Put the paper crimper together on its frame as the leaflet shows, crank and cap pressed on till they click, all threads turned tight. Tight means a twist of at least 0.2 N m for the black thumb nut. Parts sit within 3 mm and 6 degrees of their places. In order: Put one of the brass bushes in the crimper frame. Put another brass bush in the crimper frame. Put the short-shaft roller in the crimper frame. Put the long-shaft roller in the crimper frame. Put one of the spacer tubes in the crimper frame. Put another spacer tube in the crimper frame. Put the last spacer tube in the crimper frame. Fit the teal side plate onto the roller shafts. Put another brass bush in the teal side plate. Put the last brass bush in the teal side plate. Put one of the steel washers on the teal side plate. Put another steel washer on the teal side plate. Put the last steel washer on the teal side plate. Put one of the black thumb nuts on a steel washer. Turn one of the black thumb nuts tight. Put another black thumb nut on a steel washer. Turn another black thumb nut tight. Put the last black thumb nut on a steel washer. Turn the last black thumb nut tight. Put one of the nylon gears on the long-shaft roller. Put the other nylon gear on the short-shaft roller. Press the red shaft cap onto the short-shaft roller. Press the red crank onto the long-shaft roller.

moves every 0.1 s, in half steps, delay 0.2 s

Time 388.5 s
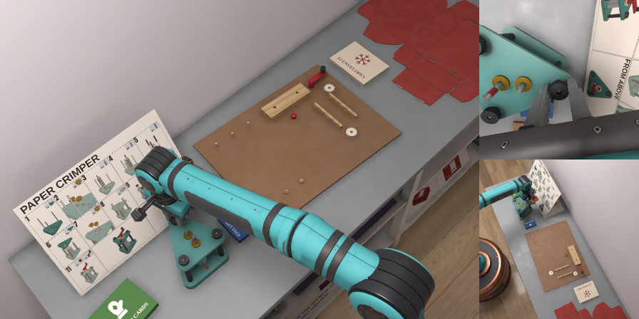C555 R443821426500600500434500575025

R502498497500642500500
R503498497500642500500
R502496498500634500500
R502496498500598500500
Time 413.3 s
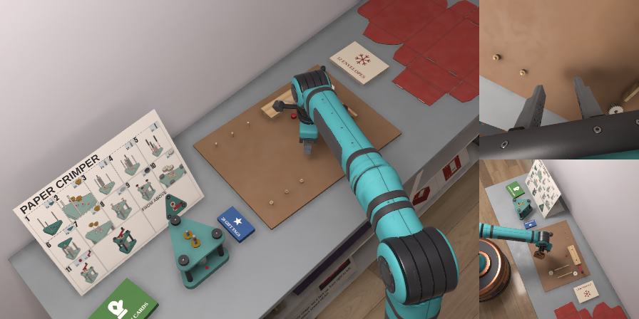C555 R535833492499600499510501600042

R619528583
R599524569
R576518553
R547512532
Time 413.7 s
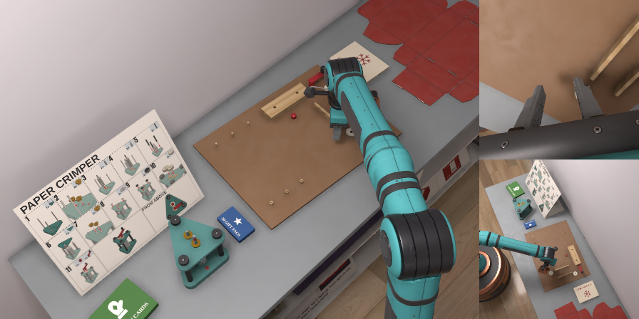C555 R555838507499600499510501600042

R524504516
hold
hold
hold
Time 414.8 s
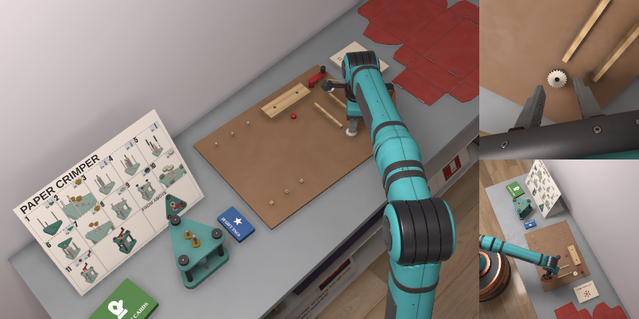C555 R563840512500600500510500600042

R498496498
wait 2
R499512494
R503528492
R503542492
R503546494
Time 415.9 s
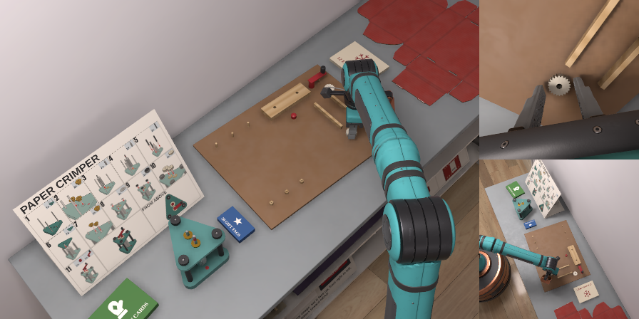C555 R564848511500600500510500600042

R500500498
hold
R500498498500500498483
hold
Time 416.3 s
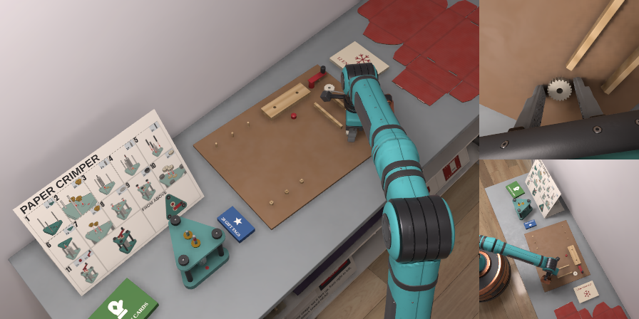C555 R564850511500600500510500600042

hold
hold
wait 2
R485490485500500500509
R467484469500502500500
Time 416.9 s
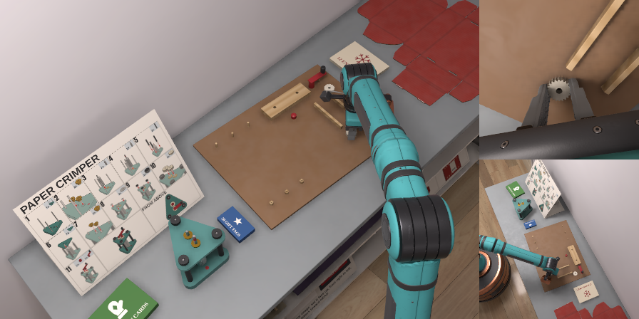C555 R564850511500600500510500600028

R442472445
R424466425502504500500
R406456409
R392452397500506502500
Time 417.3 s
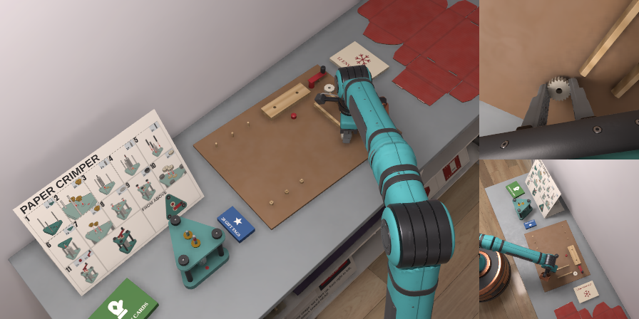C555 R555846503501600500511500599029

R385448390500506502500
R384448387498506502500
R382448387498506500500
R383448385498508500500
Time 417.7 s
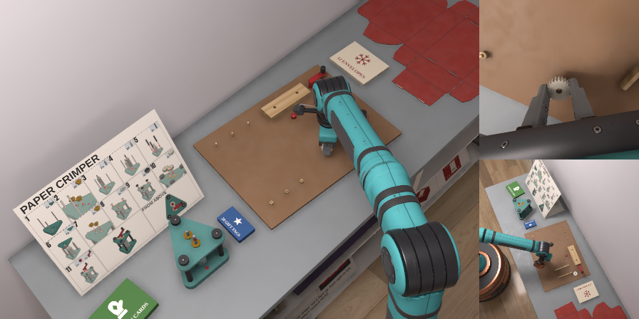C555 R539840488500600501514499599029

R382448386498508500500
R382448385498508502500
R383448386498508502500
R381448386498508502500
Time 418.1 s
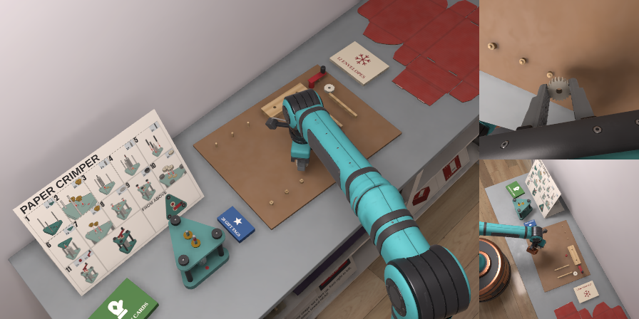C555 R520832471501600500518499598029

R382448387498508502500
R382448386500508502500
R383448387498508502500
R383448386499508502500
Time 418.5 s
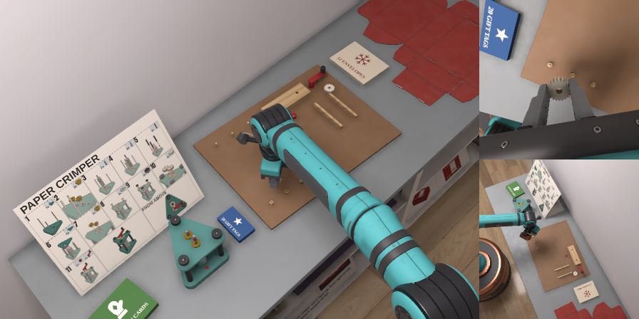C555 R499823451501600501523499597029

R384448386498508500500
R382448386498508500500
R382446387
R383448388499506502500
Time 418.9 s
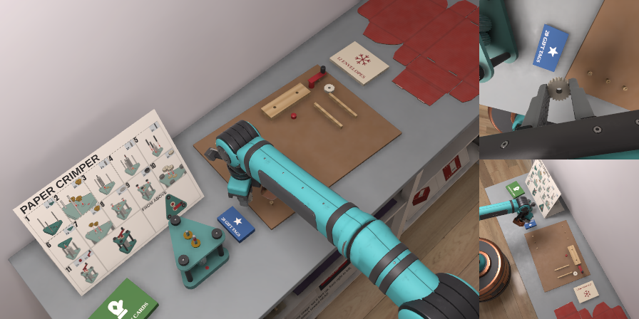C555 R481815433501600501528499596029

R390450395
R400456403499504502500
R419462420
R439472438498502501500
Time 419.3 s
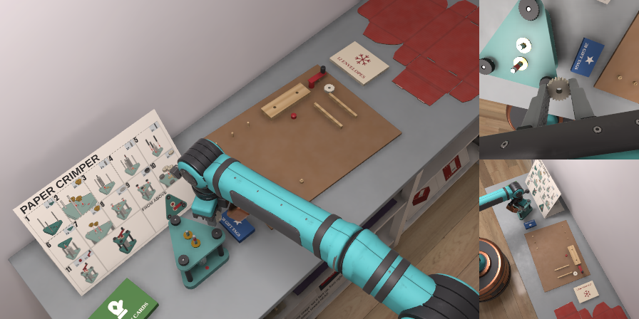C555 R465809418500600501530499595029

R463480461
hold
R493494492
hold
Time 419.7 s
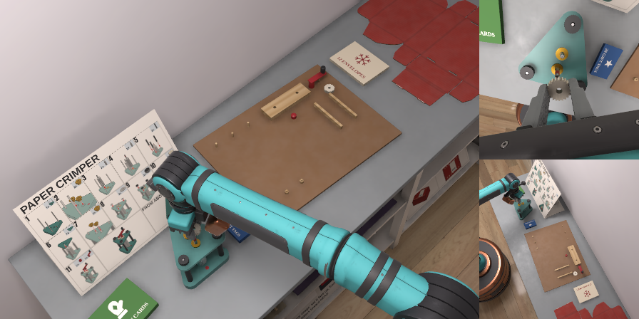C555 R457805410500600500531500595029

hold
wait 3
R506498500
hold
hold
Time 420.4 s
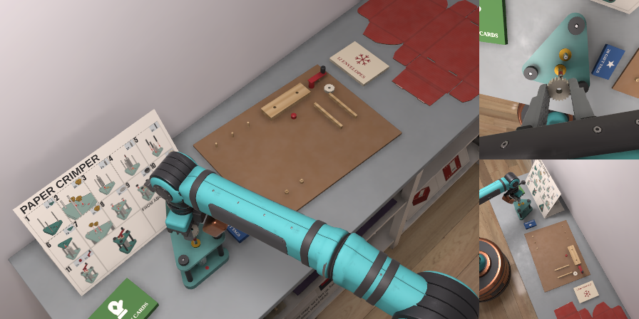C555 R456805410500600500531500595029

R504496501
hold
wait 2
R502500499500500500507
R502504499
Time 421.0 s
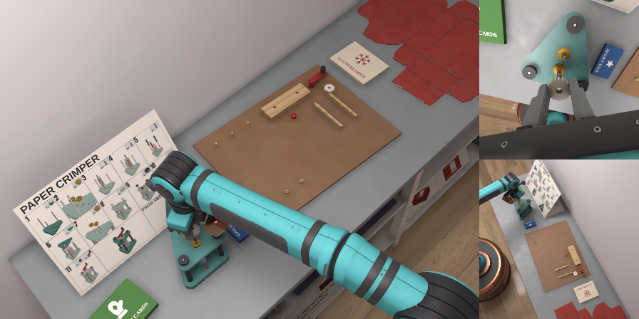C555 R457805410500600500531500595029

R502508499
R500510500
R500512500
R500514500
R502514499
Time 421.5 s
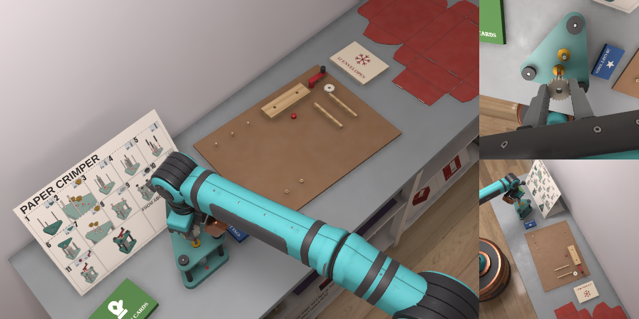C555 R457807411500600500531500595028

R502514499
R502512499
R502512499
R504512499
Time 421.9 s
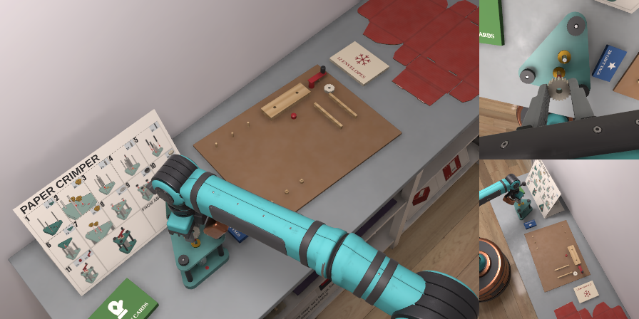C555 R457809411500600500531500595028

R504512499
R504512499
R502512499
R502514499
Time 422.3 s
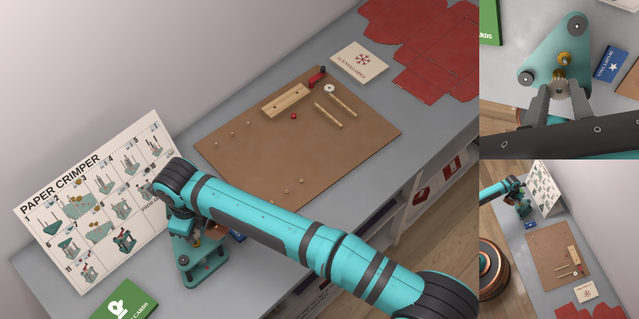C555 R457812411500600500531500595028

R502514499
R502514499
R504512499
R504512499
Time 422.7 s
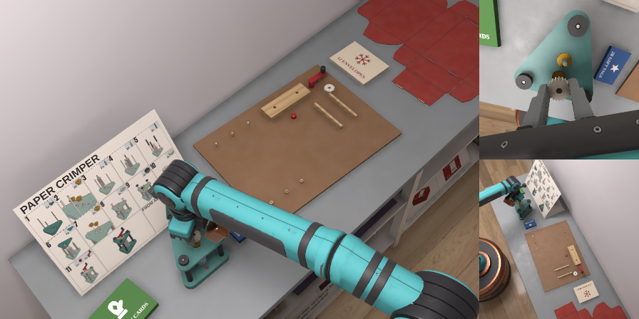C555 R457814411500600500531500595028

R504512499
R502512499
R502514499
R502514499
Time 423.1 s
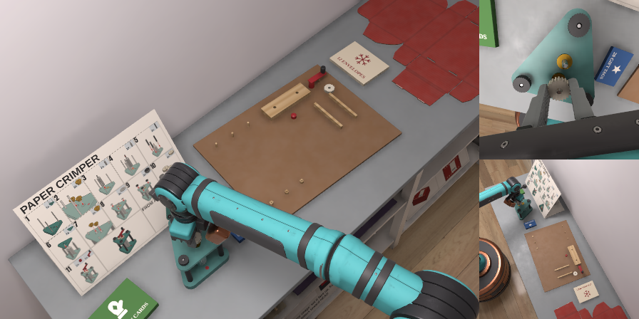C555 R457817411500600500531500595028

R503514497
R503512497
R501512497
R502512499
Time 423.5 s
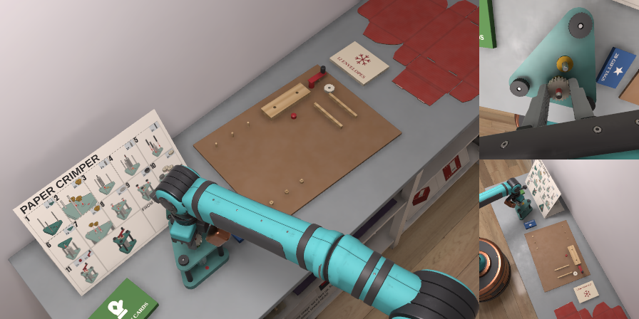C555 R457819411500600500531500595028

hold
hold
hold
R504498499500500500510
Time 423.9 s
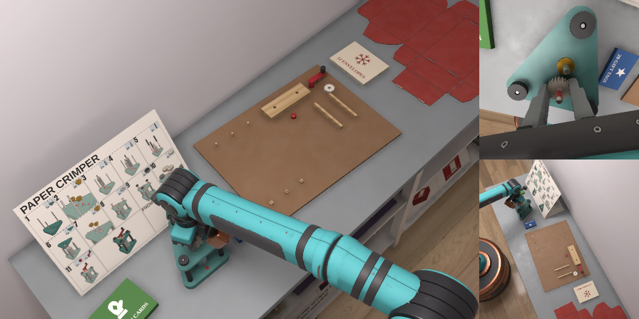C555 R457821411500600500531500595028

R504498499500500500508
hold
R502498499
hold
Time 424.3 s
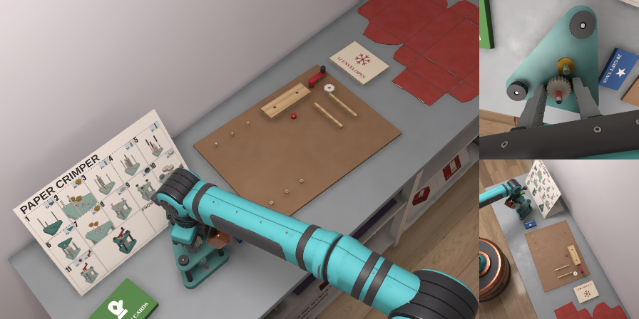C555 R457821411500600500531500595036

hold
R502476499
R502450499
R504412501
R509386508500498500505
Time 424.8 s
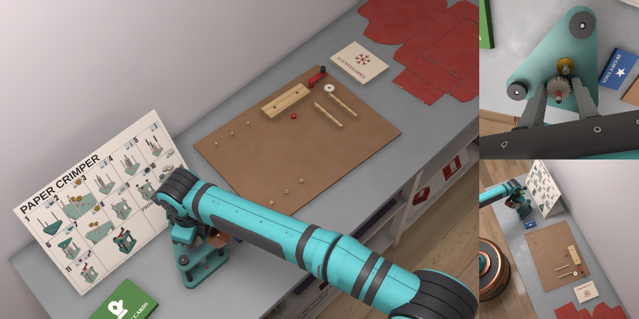C555 R457819411500600500531500595036

R524372530500490500500
R542374560500480500500
R565408595500468500500
R581448621500462500500
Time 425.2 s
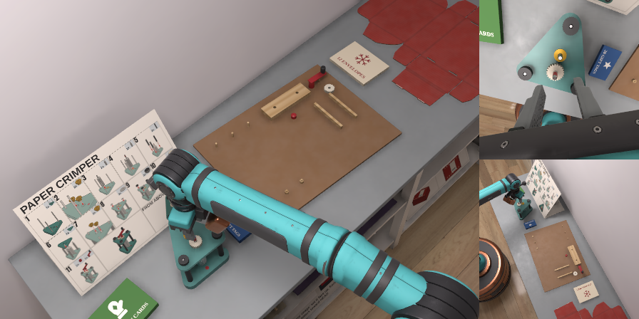C555 R459801415500600500527500596041

R591492637500456500500
R595520642502452500500
R596538642502446500500
R596546642502442500500
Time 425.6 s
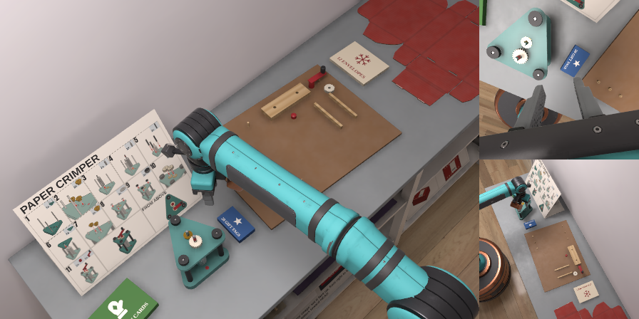C555 R474796437500600499501501600041

R596550641502440500500
R597552642502438500500
R596552641502436498500
R596552642502434499500
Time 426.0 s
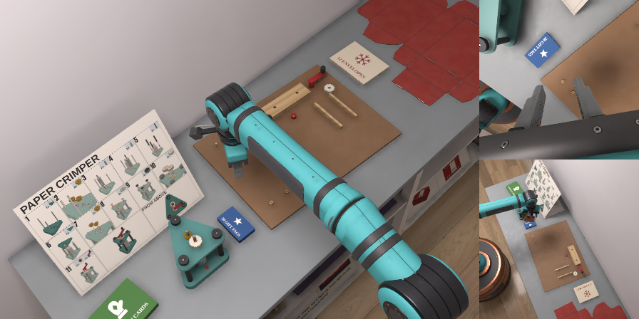C555 R488804460499600499468501595041

R595552642503434499500
R595552641503432499500
R596552641503432499500
R596552642503432500500
